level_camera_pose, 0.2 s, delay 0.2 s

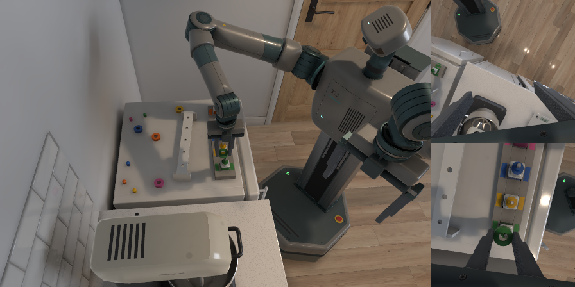R 62 968 700, 0 100 0, 99 0 11, 38. L 324 590 322, 0 100 0, 64 0 -77, 128. Base. Camera 1940, 3 79 61, 100 -3 0
R516742425500600500599500511038 L581647331500600500564500423128 B500500500

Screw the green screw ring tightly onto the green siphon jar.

R518748423501600500599499512028
